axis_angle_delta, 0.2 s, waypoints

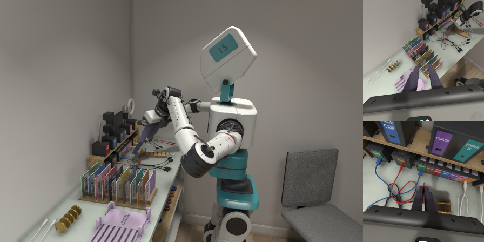R 622 -289 66, 52 5 -85, 11 -99 1, 7. L 408 212 370, 47 -33 -82, -57 -82 0, 30. Base. Camera 128 1218 767, 12 -95 -29, -99 -14 5

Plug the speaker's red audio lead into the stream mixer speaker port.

right position: 2.3 -0.3 -1.4; rotation: 0.04 -0.42 -0.91 6.7; gripper: 0.0
left position: 0.0 0.0 0.0
base: 0.0 0.0 0.0
